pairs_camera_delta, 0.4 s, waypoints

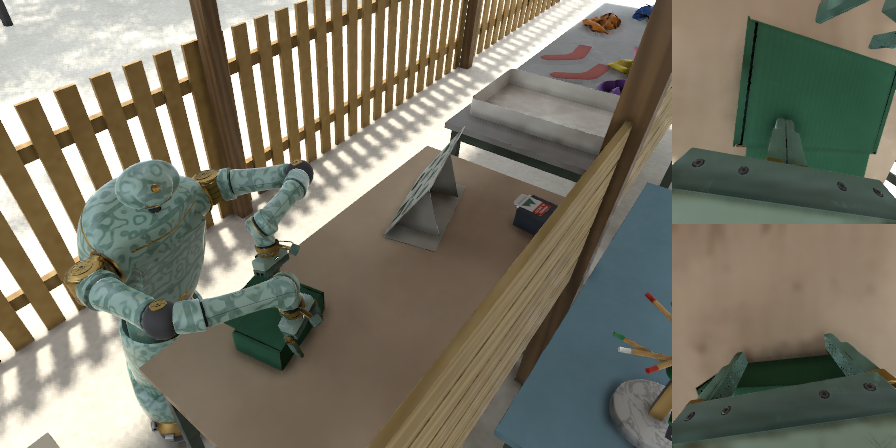R -74 307 1354, 28 69 66, -43 71 -56, 108. L -173 191 1454, 16 90 41, -51 43 -75, 0. Base. Camera 1178, -3 -76 -65

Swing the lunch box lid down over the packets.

R: position x=+1 y=+1 z=+0 rotation rx=+0.0 ry=+0.0 rz=+0.0 | L: position x=+7 y=+8 z=+2 rotation rx=+0.0 ry=+0.1 rz=+0.0 grip=+5 | base forward=+0 left=+0 turn_left=+0.0
